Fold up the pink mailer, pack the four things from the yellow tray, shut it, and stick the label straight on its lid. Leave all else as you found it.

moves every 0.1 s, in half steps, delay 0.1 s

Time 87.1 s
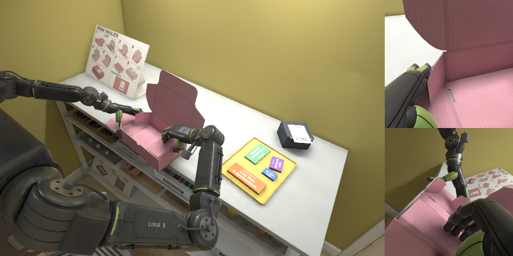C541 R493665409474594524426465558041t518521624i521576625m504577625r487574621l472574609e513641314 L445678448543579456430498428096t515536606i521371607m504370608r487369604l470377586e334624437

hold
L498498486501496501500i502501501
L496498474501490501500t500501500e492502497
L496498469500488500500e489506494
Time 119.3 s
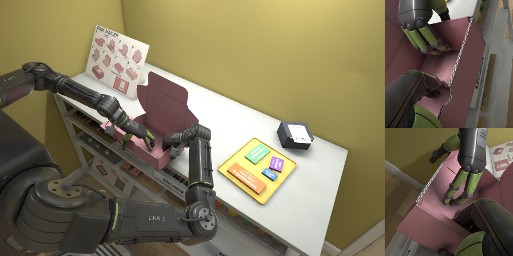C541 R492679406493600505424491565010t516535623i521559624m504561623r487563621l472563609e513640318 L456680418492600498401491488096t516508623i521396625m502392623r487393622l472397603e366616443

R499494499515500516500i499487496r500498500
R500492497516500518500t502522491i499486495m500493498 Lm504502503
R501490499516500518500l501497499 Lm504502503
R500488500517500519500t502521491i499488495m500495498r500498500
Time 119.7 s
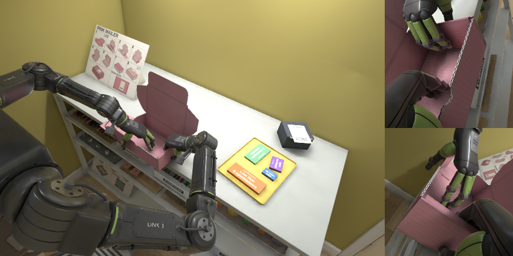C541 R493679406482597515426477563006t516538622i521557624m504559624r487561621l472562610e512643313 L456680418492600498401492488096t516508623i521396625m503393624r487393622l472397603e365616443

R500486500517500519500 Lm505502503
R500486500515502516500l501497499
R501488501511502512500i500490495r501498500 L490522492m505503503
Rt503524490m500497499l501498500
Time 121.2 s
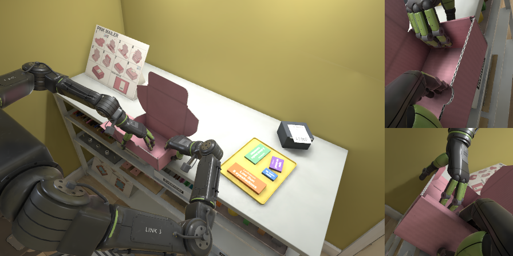C541 R493678406470592524429462559008t516535623i521556624m504557624r488559621l473563609e510646311 L456680419492600498401492487096t516508623i521396625m504393625r487393622l472397603e365616443

Ri500492497
Lm504505502
hold
Rt502527489i499489496m500495498
hold
R500494500497502497500l499497499 Lm504505503
R497496503491502487500t502528488 Lm503506503
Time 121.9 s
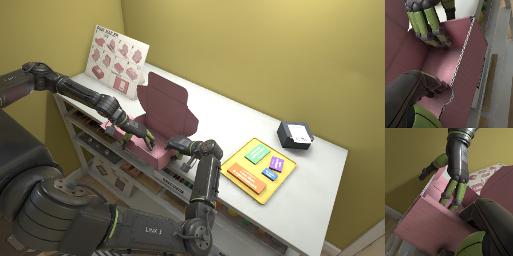C541 R493678406471593524429462559007t516535624i521556624m504557624r488559621l473563609e510646311 L456680419492600498401492487096t516508623i521396625m504393625r487393622l472397603e365616443

R496500504484502479500
R494504505480502478500m501495498
R493508507477500475500t501526489r500498499
R491510505479500473500t501527489i500489496m501494498l500499500
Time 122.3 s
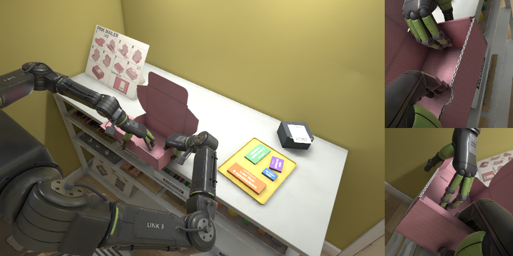C541 R493678406485598513425480563005t516536623i520555624m504556624r488558620l472561608e512643313 L456680419492600498401492487096t516508623i521396625m504393625r487393622l472397603e365616443

R493510504481500476500t500515495i500494498m500497499r500499500
R494508503485500484500t500501499i499500500m499500500r500501500l500501500 Lm504507502
R496504501489500491500t500499499i499502500m499502500r500503501l500502500
R497494500t500498499i500504500m500504500r500504500l500504500
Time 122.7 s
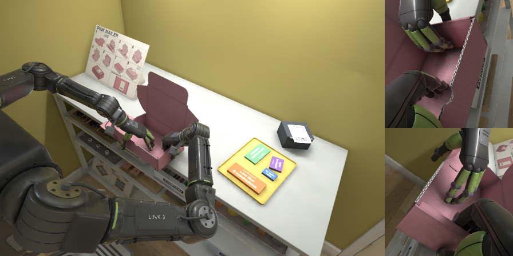C541 R492678407499600501424498565007t516534624i520555624m504556624r488558620l472561608e513639319 L456680419492600498401492487096t516508623i521396625m504393625r487393622l472397603e365616443

R500478497499500499500t500501499i500501500m500502500r500501500l500502500 Lm504507503
R502456496t500500499i500502500m500502500r500502500l500503500
R503440495501500501500t499494500i500508500m500508500r500507501l500507500e516472499
R505436493504500504500t499493501i501510501m500510501r500508501l500507501 Lm503508503
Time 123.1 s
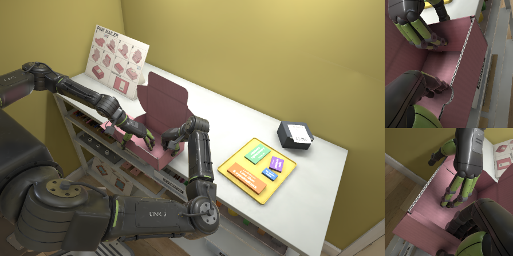C541 R492672407499600501424499565015t516531623i520561624m504561624r488561620l472565608e514637320 L456680419492600498401492487096t516508623i521396625m504393625r487393622l472397603e365616443

R511446488505500506500t499494501i501510501m501509501r500506501
R521464481505500509500t500498501i500504501
R521484481505500509500i500499500m500500501l500501500
R513504488m500498500r500501500
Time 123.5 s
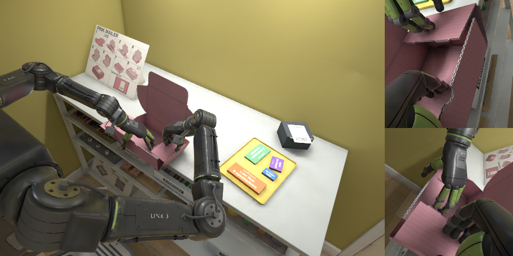C541 R495662404494600505424492565032t515524624i521571626m504572625r488568621l472571609e517633317 L456680419492600498401492487096t516508623i521396625m504393625r487393622l472397603e365616443

R503516494
R501520499 Lm503508502
R501518499m500499500
R500518497 Lm503509502
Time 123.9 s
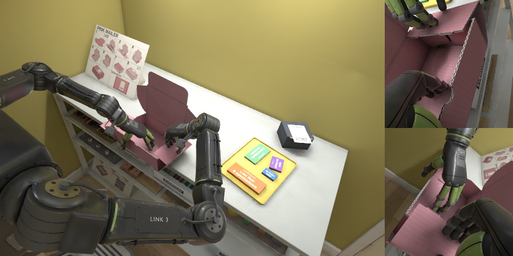C541 R496663403492599507424490564030t515525625i521568625m504569625r488569621l472572609e517634315 L456680419492600498401492487096t516508623i521396625m504392625r487393622l472397603e365616443

L492522491
Ri500501501
Lm504510503
Rm499500501
hold
Ri500502501
R503522497
R503526497
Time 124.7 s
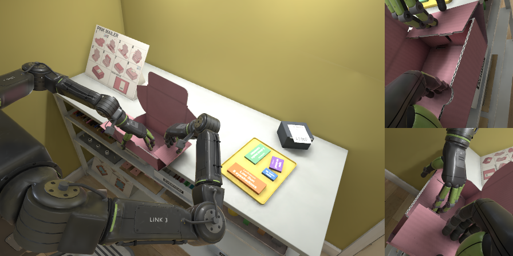C541 R496663403492599507424489564029t515525625i521568625m504569625r488569621l472572609e517634315 L456680419492600498401492487096t516508623i521396625m504393625r487393622l472397603e366616443

R503528497 Lm504511503
Rt499500500
hold
hold
Lm504512503
Rt499499500i499502501
hold
Rm501500500
R501528499i500503501 Lm504513502
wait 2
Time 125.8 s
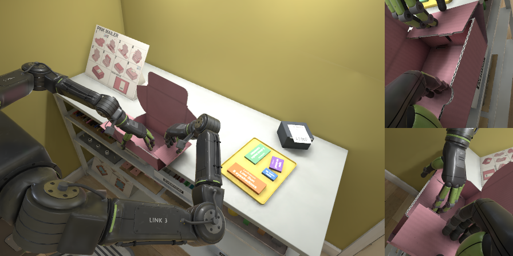C541 R496663403491599507424489564029t515525624i521568625m504569625r488569621l472572609e516634315 L456680419492600498401492487096t516508623i521396625m504393625r487393622l472397603e366616443

Rt499499500
hold
Lm504513503
Rm499500500
hold
hold
Rt498498500 Lm504514503
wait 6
Rm501501500
Rt498497501 Lm505515502
hold
Rm500499500
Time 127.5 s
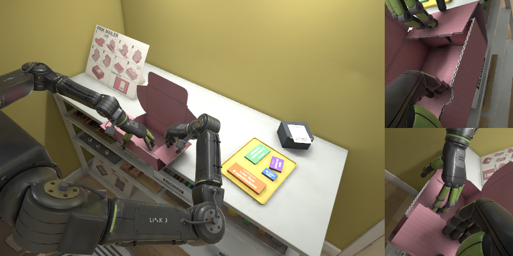C541 R496663403491599507424489564029t515525624i521569625m504569625r488569621l472572609e517634315 L456680418492600498401492487096t516508623i521396625m505394625r487393622l472397603e366616443

Ri499503501 Lm502512503
L490522495m502509503
Lm501508503
Ri500504501
Lm501507502
Lm500506502
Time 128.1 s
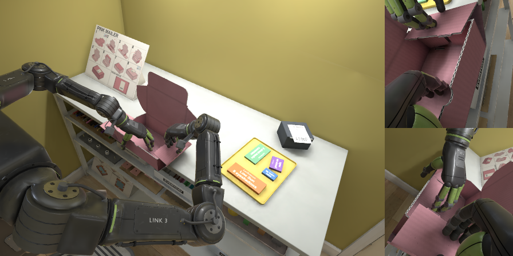C541 R496663403492599507424489564029t515525624i521568625m504568625r488569621l472572609e517634315 L456680418492600498401492488096t516508623i521396625m506398626r487393622l472397603e366616443

Lm500505502
Lm500504502
R501528499 Lm500503502
hold
Rt499496500 Lm500502502
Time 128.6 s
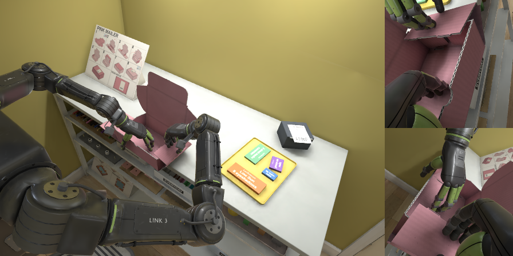C541 R496663403492599507424489564029t515525624i521569625m504568625r488569621l472572609e517634315 L456680418492600498401492488096t516508623i521396625m505397626r487393622l472397603e366616443

Lm500501502
hold
Ri501504501 Lm500500502
Lm500500502
Lt500502501m500499502
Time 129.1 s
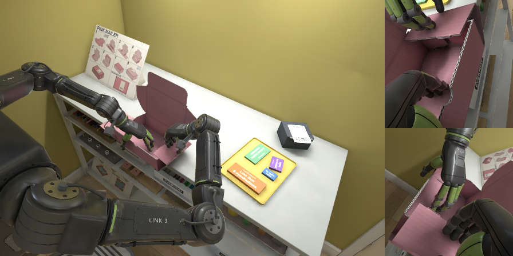C541 R496663403492599507424489564032t514523624i521570626m504568625r488569621l472572609e516634315 L456680418492600498401492488096t516508623i521396625m504397626r487393622l472397603e366616443

Ri500502500r500499500l500499500 Lt500504500
Rt500504500i500498500m500499500r500494500l500494500 Lm500498501
Rt501509498i500495499m500498499 Lt500502500m500498501
Rt501511498i500494499m500497499 Lt499501500m500497501
Rt501510498 Lm500497501
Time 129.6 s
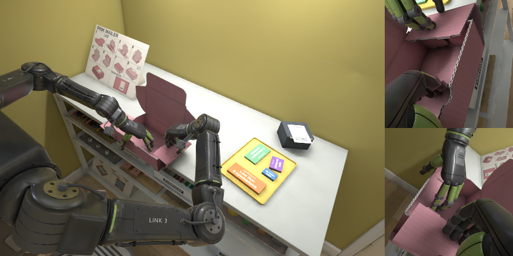C541 R496664403492599507424490565031t515524624i521570625m504568625r488565622l472567609e516634315 L456680418492600498401492488096t516512623i521396625m504396626r487393622l472397603e366616443

hold
Rt501509498 Lm500496500
R500522500496498496500m500501500
R500516503492498485500t501506499i500496499m500502500r500502500l500502500 Lm500496500
R501508504490500477500t501500500i500499500m500504501r500507500l500506500 Lt500498500m500496501
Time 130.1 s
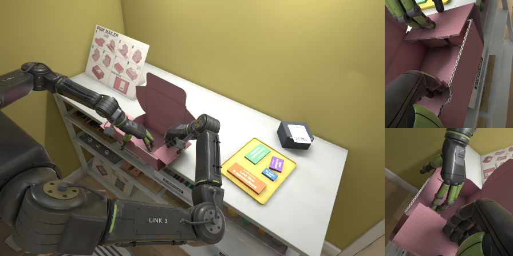C541 R496664403493600507424490565029t515524624i521571625m504566624r488563621l472566609e517634315 L455680417492600498401492488096t515513623i521396625m504395625r487393622l472397603e365616443

R503502506489500472500t500495501i500501501m500505501r500508500l500508500 Lm500495501
R508498506493500474500t499489501i499507501m500508501r500510500l500510500 Lt500499500
R514500506504500480500i499508500r500507500 Lt500501500
R520504504518500490500t500493500i499510500m500506500r500506500l500506500
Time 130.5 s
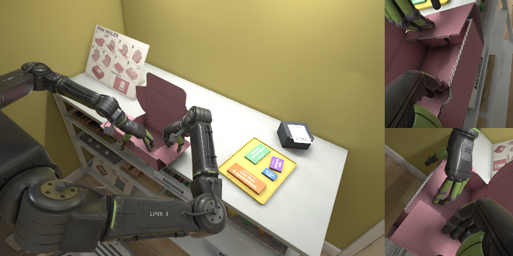C541 R497662404509600501424506564035t515522624i522571625m504572625r488572622l473575609e517631319 L455680418492600498401492489096t515511623i521396625m504395625r487393622l472397603e365616443

R517508501523500498500i499508500 Lm500494501
R514508501524500505500t500496500i499508500m500504500r500504500l500504500 Lm500493501
R513510502524500508500
R513510502524502508500i500505500m500502500r500503500l500502500
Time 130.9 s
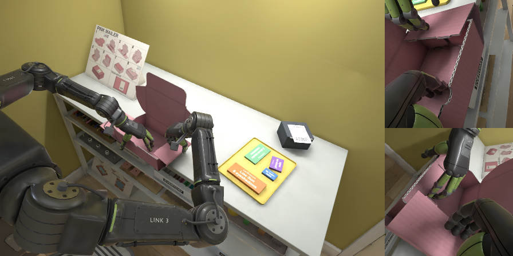C541 R500663405511598516424498565050t515515624i520581625m504578625r488579622l473581609e518633313 L456680418492600498401492489096t515512623i521396625m504395625r487393622l472397603e365616443

R511510501522502510500t500499500 Lm500492500
R510510502522502512500t500498500m500502500r500502500l500502500
R508510503523502514500i501500501 Lm499491500
R507510502523502514500i501499501m500501500l500501500 Lt499500500
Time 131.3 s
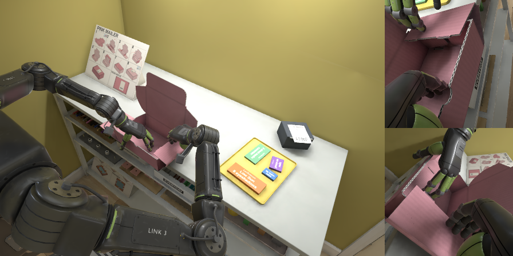C541 R502664406504595532425482564055t515513624i520585625m504581625r488582622l473584609e516637305 L456680418492600498401492488096t515512623i521396625m504395625r487393622l472397603e365616443

R507510502521502514500i501498500l500499500
R506510503519502515500t500501500i500497500m500499500r500499500 Lt499499500m499490500
R503510503519502515500i500496500
R500508506518502514500t501505500i500499500m500498500r500498500l500498500 Lm500490500
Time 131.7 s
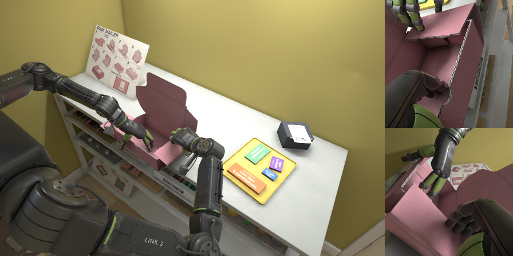C541 R502666406494588547429464560056t515512624i521584626m504581625r488582622l473584609e513642300 L455680417492600498401492488096t515512623i521396625m504395625r487393622l472397603e365616443

R491506511511502509500t501513499i500496500m500496500r500498500
R481502517501500501500t501519497i499492499m500494499 Lt500501500m500489499
R476500521491500490500t500497500i500497500m499500500r500499500l500499500e513484521
R475500523483500481500t500490501m500502500 Lt501500500
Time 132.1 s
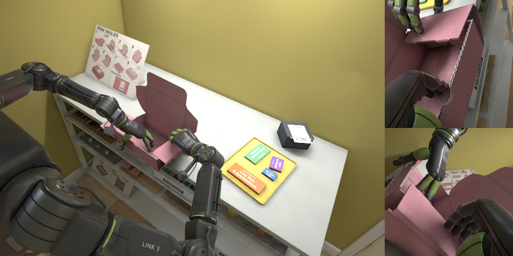C541 R500667408489584554432454557040t515523623i521579625m504577625r488580622l473582609e510646299 L455680417492600498401492488096t515512623i521396625m504395626r487393622l472397603e365616443

R476504521480500478500t500487501 Lm500488499
R479508519481500479500t500495500
R488508511
Rt500501500
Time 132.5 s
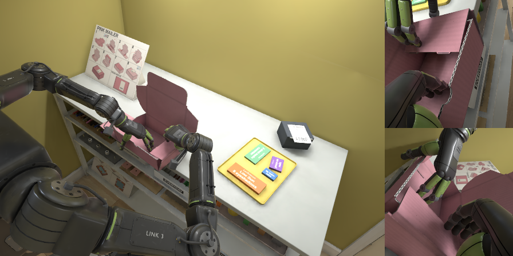C541 R496668412502590542427473562052t515512624i521579626m504579625r488580622l473581609e514641306 L455680417492600498401492488096t516512623i521396625m504395626r487393622l472397603e365616443

R503502500500500500500t500502500 Lt499500500
R503500500t500503501
Lm500488499
Rt500503500
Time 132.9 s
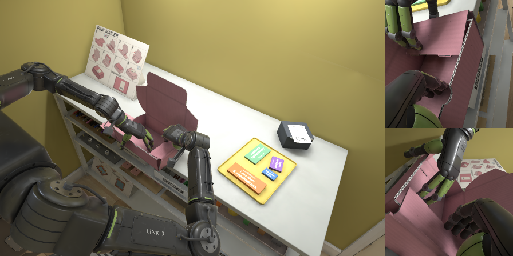C541 R495668413504591541426474563052t515513625i521579626m504579625r488580622l473581609e514641307 L455680417492600498401492488096t515512623i521396625m504395626r487393622l472397603e365616443

Lm500487498
R498506504496500496500t501506499i500497500m500499500r500494500l500494500
R494518508489500488500t501514498i500493499m500497499
R493520507488500487500t502521496i499489498m500495499
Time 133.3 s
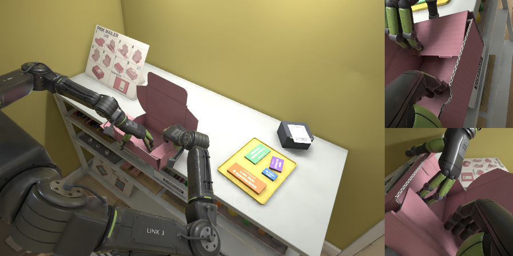C541 R495669413506592540426478563048t515516624i521578626m504578625r488576622l473577609e514641307 L455680417492600498401492488096t515512623i521396625m504394625r487393622l472397603e365616443

R496512504492500491500t501516497 Lt501499499m499487498
Rt501509499m500495500r500495500l499496500
Rt501504500i500498500m500497500 Lt500499500
Rt501501501i501500501m500499501l500497500 Lt500500501m500486498
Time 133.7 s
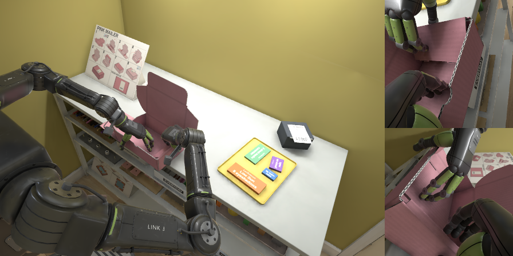C541 R495671413512593535425485564033t514524623i520570624m504572624r488571622l472573609e514640310 L455680417492600498401492488096t516511622i521396625m504394625r487393622l472397603e365616443

R498502504t501500501i501501501m500501501
Rt501499500i500502500m500502500
Ri500502500 Lt500501500
Rt501500500m500501500
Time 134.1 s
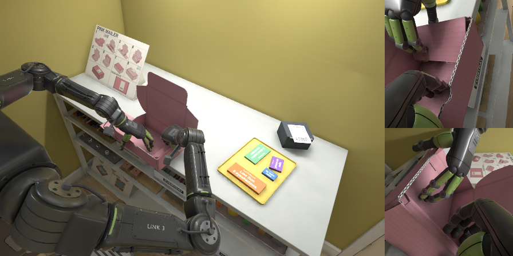C541 R494671413511593535425485564037t515521624i521572625m504573625r488569622l473571609e514640310 L455680417492600498401492488096t516511623i521396625m504394625r487393622l472397603e365616443

hold
Rt500499500i500501500 Lt499499500
hold
R504508499499500499500t500505499i500499500m500499500
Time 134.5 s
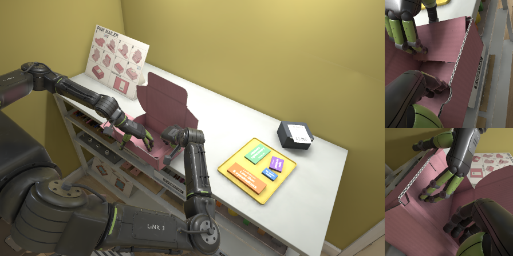C541 R494671413511593535425485564040t515519624i521574625m504574625r488569622l473571609e514640310 L455680417492600498401492488096t515512623i521396625m504394625r487393622l472397603e365616443

R506518497496500496500t501510499i500496500m500498500
R506520497496500496500t501512498i500494499m500498499 Lm499486498
Rt501508499
R501504501i500496500m500497500r500497500l500497500
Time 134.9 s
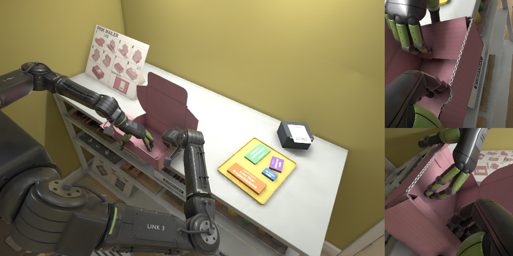C541 R495674413514593533424488564031t515525623i521570625m504572624r488569622l473571609e514640310 L455680417492600498401492488096t515512623i521396625m504392625r487393622l472397603e365616443

Rt500501500i500498500m500498500 Lt500499500
Rt500499501i500500501m500500501 Lm500493500
Rt500498500 Lm500497501
Ri500501500 Lt500499500m501501502
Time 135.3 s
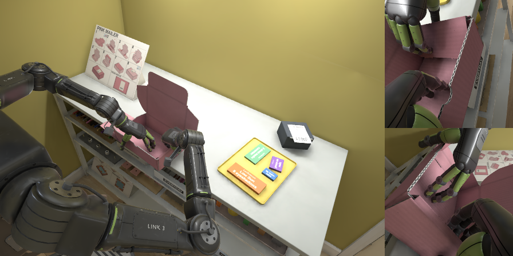C541 R495674413513593533424488564032t514524624i521570625m504570625r488566622l473569609e514640310 L455680418492600498401492488096t515511623i521396625m503383623r487393622l472397603e365616443

Lt500498500m501503502
R501506501497500497500t501499501m500499500r500503500l500503500 Lm501505502
R501512501495500494500t501504500i500497500r500499500l500499500 Lt501497501m501507503
R504516502493500493500t501513498i500492499m500497499 Lm501509503
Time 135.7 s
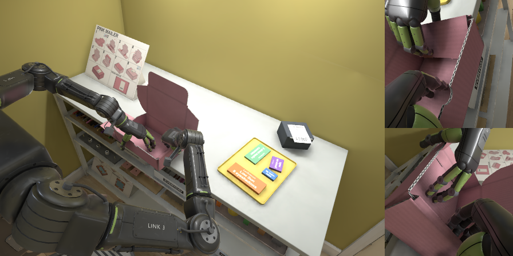C541 R495675413515594532424490564034t515522624i521571625m504570625r488568622l473570609e514641310 L456680418492600498401492488096t515510623i521396625m504383623r487393622l472397603e365616443

R504516502492500491500t502519495i500489498m500496499 Lm501511504
R503512500t501515496i500492498 Lm501513503
R500508500t502514496i500494498m500497499 Lm501514503
R497506500501500501500t502515495i499494498 Lt499500500m501515504
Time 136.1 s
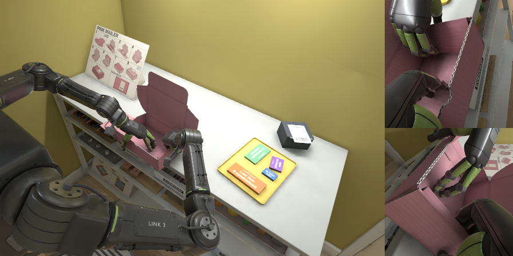C541 R497678412519594528424496565018t515532622i521563624m504566624r488565622l473568609e514640312 L456680418492600498401492488096t516508624i521396625m504385623r487393622l472397603e365616443

R497502500504500504500t503516494i499494498m500497499 Lm501516504
R497500500508500509500t503518494i500493498m500497499 Lm501517504
R497498500509500510500 Lm501518504
R497498500511498512500t503519493i500490497m500495499r500496500l500495500 Lm501520504
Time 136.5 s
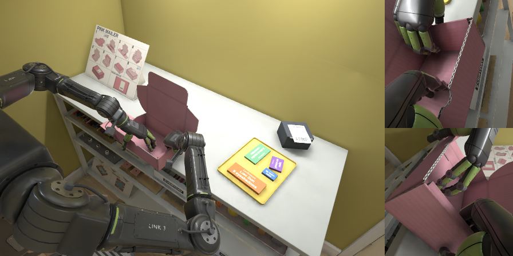C541 R497678412516594531424491565010t515537621i521560623m504563623r488565622l473568609e514641310 L457680418492600498401492488096t516509623i521396625m503387624r487393622l472397603e366616443

R497496500512498513500i499488496m500495499r500495500l500494500 Lm501521504
R499494499515500516500t503517493i499488496m500495499r500495500 Lm502521504
R500492500516500518500t503517493i499488496m500495499 Lm502522504
R500492500517500519500t504518493m500495499r500495498l500496499 Lt499499500m502523504
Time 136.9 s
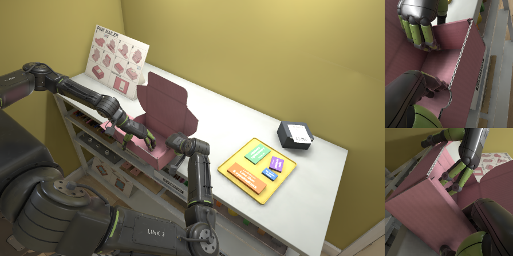C541 R498678411506592539425478563005t514539621i521558623m504560623r488562622l473564610e513643306 L457680418493600498401492488096t516509623i521396625m504388624r487393622l472397603e365616443

R503490500516502518500t504519492 Lm501524504
R503490500513502515500t504520492i500490496 Lm501522503
R503488500511502512500
R503488500510504508500i500491497l499494499
